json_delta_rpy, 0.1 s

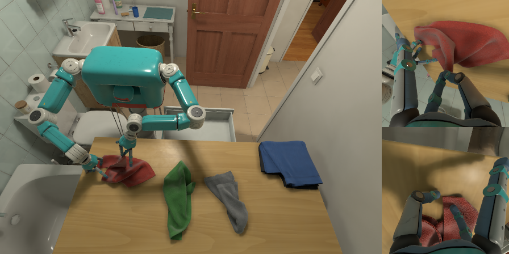R 488 -128 856, -8 6 -99, -79 61 10, 31, tips 0 -22 123, 96 0 109, 0 22 123, -96 0 108. L 460 51 991, 32 -38 -87, -53 68 -50, 0, tips 0 2 123, 83 0 119, 0 -5 127, -83 0 119. Base. Camera 883 376 1881, -57 2 -82, -3 100 4

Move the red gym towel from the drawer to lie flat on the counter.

{"right": {"position": {"x": -0.1, "y": 0.1, "z": -1.3}}}
